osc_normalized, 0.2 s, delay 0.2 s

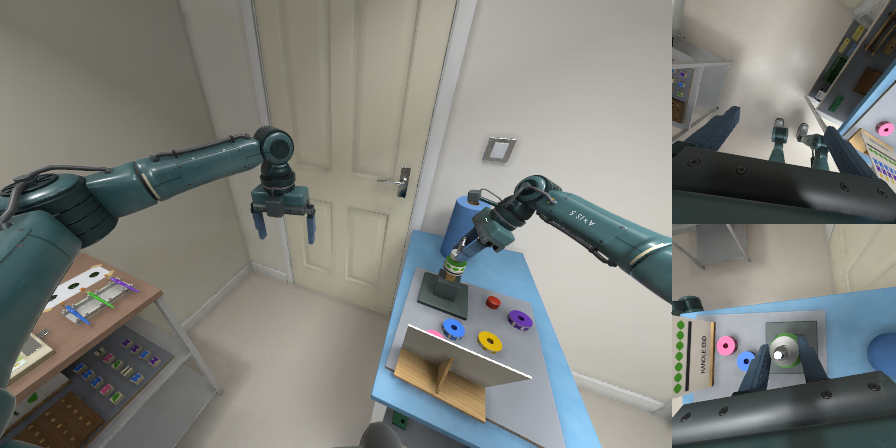R 622 -235 184, 6 47 -88, 99 -13 0, 35. L 524 201 256, 0 0 -100, 0 -100 0, 110. Base. Camera 117 14 570, 83 14 -55, 16 -99 0

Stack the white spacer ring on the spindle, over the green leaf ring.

[0.000, 0.000, -0.003, 0.000, 0.000, 0.000, 0.10, 0.000, 0.000, 0.000, 0.000, 0.000, 0.000, -1.00, 0.000, 0.000, 0.000]
